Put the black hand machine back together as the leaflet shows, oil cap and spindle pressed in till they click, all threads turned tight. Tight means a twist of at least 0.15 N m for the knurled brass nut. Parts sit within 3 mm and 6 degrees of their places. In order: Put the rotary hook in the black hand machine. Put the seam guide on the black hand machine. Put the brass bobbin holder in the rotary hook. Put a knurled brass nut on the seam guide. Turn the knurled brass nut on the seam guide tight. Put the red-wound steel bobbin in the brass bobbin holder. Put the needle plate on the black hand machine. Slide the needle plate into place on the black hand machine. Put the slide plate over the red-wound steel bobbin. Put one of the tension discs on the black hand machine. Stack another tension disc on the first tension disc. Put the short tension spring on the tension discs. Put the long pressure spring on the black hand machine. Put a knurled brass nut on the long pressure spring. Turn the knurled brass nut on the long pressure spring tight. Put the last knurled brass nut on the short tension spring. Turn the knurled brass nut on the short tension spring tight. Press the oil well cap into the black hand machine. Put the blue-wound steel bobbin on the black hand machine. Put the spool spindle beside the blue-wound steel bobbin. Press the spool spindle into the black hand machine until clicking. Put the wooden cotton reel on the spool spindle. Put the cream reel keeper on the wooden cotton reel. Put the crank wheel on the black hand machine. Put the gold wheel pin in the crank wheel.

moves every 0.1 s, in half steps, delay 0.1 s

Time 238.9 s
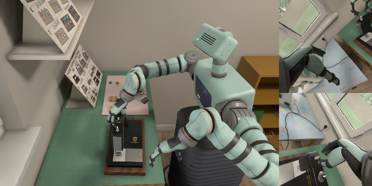C536 R482672430500600499418500443028t513519605i520559605m505561605e506658512 L527656368500600500598500518081t513510603i518411604m503410605e608644338

R520484589500504500500m500508500
R523492603501506499500e493506587
R522500608501506499500e498508592
R522506608501504499500e507508597
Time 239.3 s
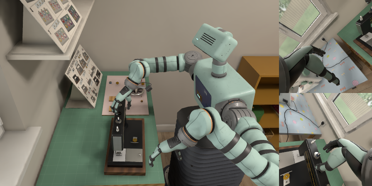C536 R486670450499600499416499446051t513507605i520571605m505571605e504657528 L527656368500600500598500518081t513510603i518411604m503410605e608644338

R522510608501506499500e515508601
R522514608503506497500e523508601
R521518609503506497500e532512600
R519518608501506499500e542514601
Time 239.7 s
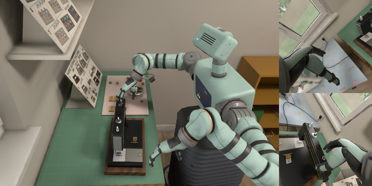C536 R491672473500600499414499449052t513507605i520571605m505572605e508659551 L527656368500600500598500518081t513510603i518411604m503410605e608644338

R519524608501506499500e551518602
R519526608501506499500e563518598
R519528605501506499500e572518596
R519528605503504500500e585516594
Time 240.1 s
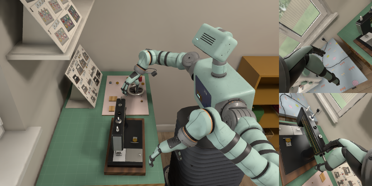C536 R495678496500600498412499453052t513507605i520571605m505572605e519663573 L527656368500600500598500518081t513510603i518411604m503410605e608644338

R519530605504504498500e594518586
R518532604503506497500e604518579
R518536604501506499500e612524567
R516536602e614538553
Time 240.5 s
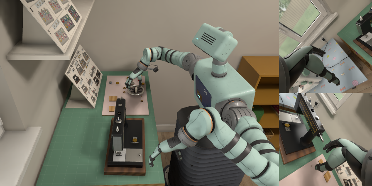C536 R499685518500600499410500456052t513507605i520571605m505572605e540667592 L527656368500600500598500518081t513510603i518411604m503410605e608644338

R517538601503504500500e611552534
R516540602e607562518
R516540602503504500500e604564504
R517542601503506500500e597560493
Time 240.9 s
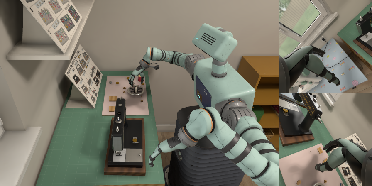C536 R502694540500600499409499458052t513507605i520571605m505572605e565679600 L527656368500600500598500518081t513510603i518411604m503410605e608644338

R519544599e590552486
R517546601501504499500e580546480
R517546601501504499500e568540475
R519548599503504500500e558534474
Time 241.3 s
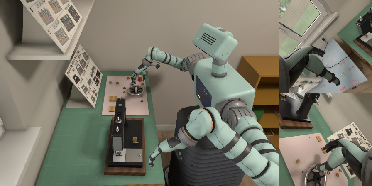C536 R506703561500600498408499460052t513507605i520571605m505572605e585691597 L527656368500600500598500518081t513510603i518411604m503410605e608644338

R519550597503504500500e547530475
R519550597503504500500e538528475
R518550594503504500500e528524477
R518550588e519520479
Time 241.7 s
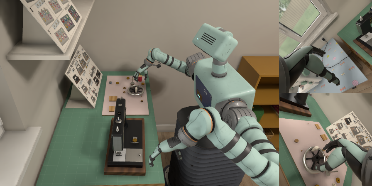C536 R509714582500600499407499462052t513507605i520571605m505572605e596698591 L527656368500600500598500518081t513510603i518411604m503410605e608644338

R516548578501504499500e510518482
R515544567
R515536553503504500500
R511530539
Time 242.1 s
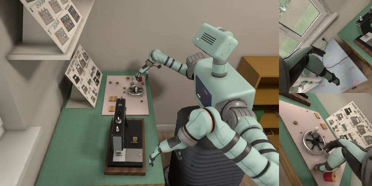C536 R513725598500600499407500464052t513507605i520571605m505572605e599702587 L527656368500600500598500518081t513510603i518411604m503410605e608644338

R507522525
R505514515
R503506508
hold
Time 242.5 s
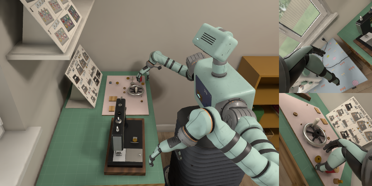C536 R514729603500600500406500465052t513507605i520571605m505572605e599703586 L527656368500600500598500518081t513510603i518411604m503410605e608644338

hold
hold
hold
hold
R501498499
hold
R501498499
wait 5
R501510501t500506500i500494500m500494500
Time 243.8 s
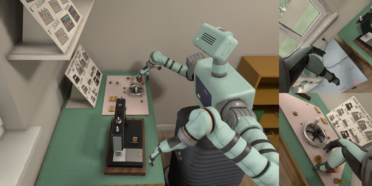C536 R514730603500600500406500465052t513507605i520571605m505572605e599703586 L527656368500600500598500518081t513510603i518411604m503410605e608644338

R501520501t500511500i500489500m500489500
R501522501t500512500i500488500m500488500
R501520501t500511500i500488500m500488500
R501514499t500511500i500492500m500489500e495514488
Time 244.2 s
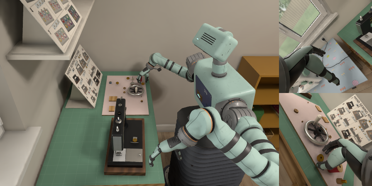C536 R514733603500600500406500465034t513515605i520562605m505562605e599705584 L527656368500600500598500518081t513510603i518411604m503410605e608644338

R501508499t500506500i500494500m500495500
Rt500504500i500496500m500496500
Rt500502499i499498499m500499499
Rt501508497i499497498m500496498
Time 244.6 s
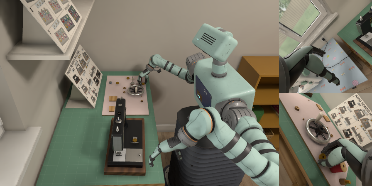C536 R514736603500600500406500465019t513523605i520554606m505554606e598707583 L527656368500600500598500518081t513510603i518411604m503410605e608644338

Rt501509497i499497499m500495498
hold
Ri500496499
R503494500t500508498
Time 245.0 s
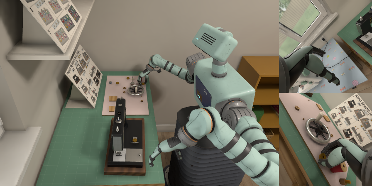C536 R514736603500600500406500465017t513524604i520554605m505554605e598707582 L527656368500600500598500518081t513510603i518411604m503410605e608644338

R501482496500498500500
R499468486500494500500
R499458465500488500500
R499450441499482501500
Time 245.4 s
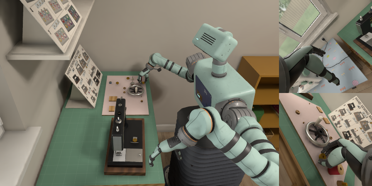C536 R513732600500600500407501462017t513524604i521553605m505554605e598705584 L527656368500600500598500518081t513510603i518411604m503410605e608644338

R498446424499478501500e500484516
R496446411499476499500t500510497i499495499m500494498e491484516
R494448404499474499500t500511497
R494452401497474500500t501512497i498494499m500493498
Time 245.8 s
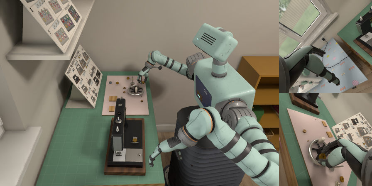C536 R512721583501600501415501448016t513524604i521553605m505554605e599701588 L527656368500600500598500518081t513510603i518411604m503410605e608644338

R494454401497474500500m500493497e467482522
R493454400497474500500e455482521
R491456401497474500500i499494498e445478520
R491456401497474500500e436476518
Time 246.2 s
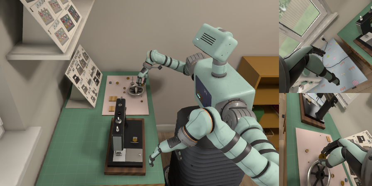C536 R510711561500600501427501432016t513524604i520553605m505553605e592697593 L527656368500600500598500518081t513510603i518411604m503410605e608644338

R490456400499474501500e423474515
R490456400499472501500e414472509
R488456399497472500500e405470501
R488456399497474500500e399470493
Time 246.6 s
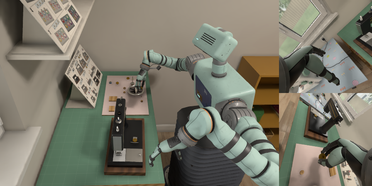C536 R508702540500600501442501419016t513524604i520552605m505553605e576690597 L527656368500600500598500518081t513510603i518411604m503410605e608644338

R488458399497474500500e393472482
R487458400497474500500e390474470
R485458399497476500500e391476457
R485458399497476500500e393480443
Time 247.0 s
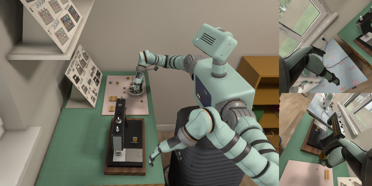C536 R504694518501600501458501409016t513524604i520552605m505553605e553683593 L527656368500600500598500518081t513510603i518411604m503410605e608644338

R483460399496474502500e398486431
R483460399496474502500e405488421
R483460399497474500500e411486410
R481460398499474501500e420484403
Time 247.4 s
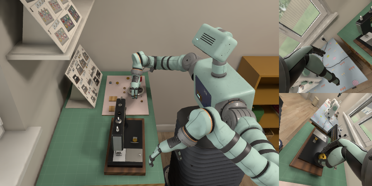C536 R500686496501600501476501403016t513524604i520552605m505553605e530679579 L527656368500600500598500518081t513510603i518411604m503410605e608644338

R481462398499474501500e430482401
R481462398497474500500e440482396
R480464399496476502500e450480394
R477464399497476503500t500512496m500494498e459476392
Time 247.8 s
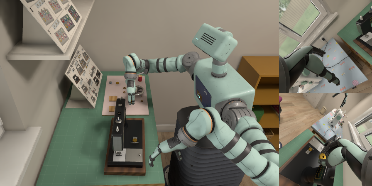C536 R495679474501600501495501400016t513524604i520552605m505553605e514674558 L527656368500600500598500518081t513510603i518411604m503410605e608644338

R476466401499474501500e468472389
R476468401499474501500e476470388
R476470401497476503500
R474472405497478503500
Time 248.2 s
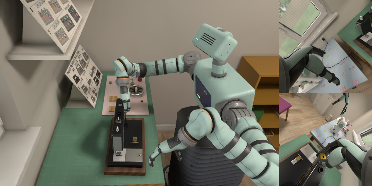C536 R489673452501600501515501401016t513524604i520552605m505553605e506667535 L527656368500600500598500518081t513510603i518411604m503410605e608644338

R475476416497480503500
R479480428497482503500
R482486442497484503500
R487492454499488501500
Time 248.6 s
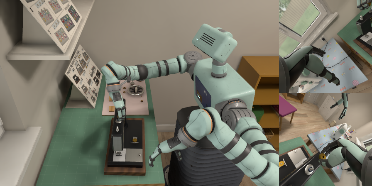C536 R483669434501600501529500404016t513524604i520552605m505553605e506658513 L527656368500600500598500518081t513510603i518411604m503410605e608644338

R492498469499492501500
R495502482
hold
R501496501499500501500t500510498i499496499m500495498
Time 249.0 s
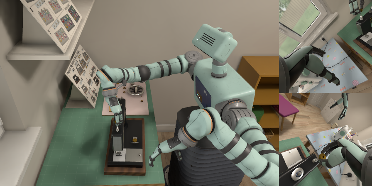C536 R481669428501600501534500406016t513524604i520552605m505553605e508654504 L527656368500600500598500518081t513510603i518411604m503410605e608644338

R503496503t500508498i500497499
hold
Rm500496498
hold
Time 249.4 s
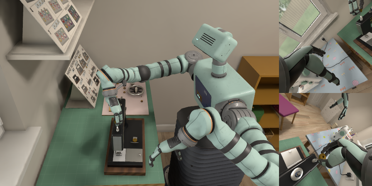C536 R481669428501600500534500406017t512524604i521553605m505553605e508654504 L527656368500600500598500518081t513510603i518411604m503410605e608644338

hold
R502496504
hold
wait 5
R503504505
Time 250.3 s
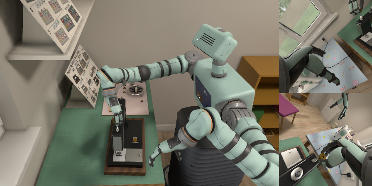C536 R481669428501600500534500406017t512524604i521553605m505554605e508654504 L527656368500600500598500518081t513510603i518411604m503410605e608644338

R505512507
R503514505
R502512504
R503508503
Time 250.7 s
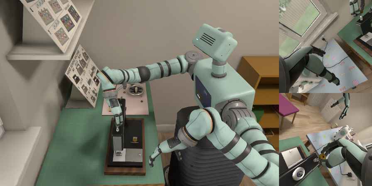C536 R481672428501600500534500406017t512524604i521553605m505554605e508656505 L527656368500600500598500518081t513510603i518411604m503410605e608644338

R503506503t501508499i499496499
hold
hold
hold
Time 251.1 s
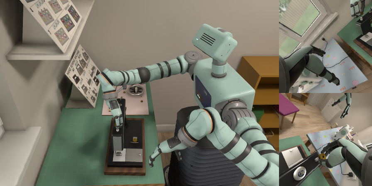C536 R481674428500600500534500406017t512524605i521552605m505553605e508658505 L527656368500600500598500518081t513510603i518411604m503410605e608644338

hold
R501498501
R501500501
R503502503
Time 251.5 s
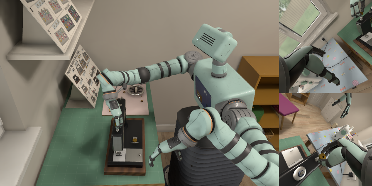C536 R481674428500600500534500406017t513524605i521553605m505553605e508658505 L527656368500600500598500518081t513510603i518411604m503410605e608644338

R503504503
hold
hold
hold
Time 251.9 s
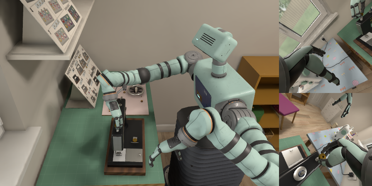C536 R481675428501600500534500406017t513524605i521552605m505553605e509658505 L527656368500600500598500518081t513510603i518411604m503410605e608644338

R503500503
R503502503
hold
R503498503
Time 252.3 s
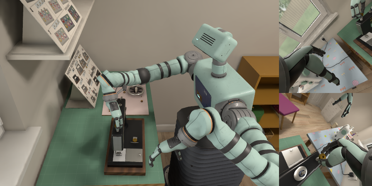C536 R481676428500600500534500406017t513523605i520552605m505553605e509659505 L527656368500600500598500518081t513510603i518411604m503410605e608644338

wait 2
R501498501500546500500t502511497m500495499
R500498503500592500500t502512496i499495498m500495498e492532549
R500498503499608501500t502513496
R500498503499610501500t502512496m500494498
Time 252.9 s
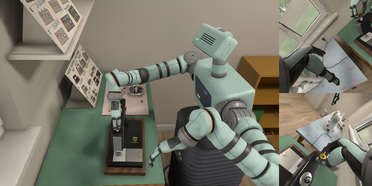C536 R481676428500600501490501400016t513524604i521553605m505553605e508662510 L527656368500600500598500518081t513510603i518411604m503410605e608644338

R500498503499610499500
R500498503499610499500e498472485
R500498503500610500500
R500496503500610500500t501512497
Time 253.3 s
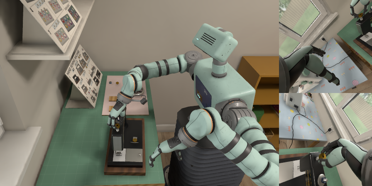C536 R481676428501600500420501440016t514524604i521553605m505553605e506659513 L527656368500600500598500518081t513510603i518411604m503410605e608644338

R499496504500610500500
R502498504500612500500
R502498504501610501500e539404420
R503498505501602501500e553392419
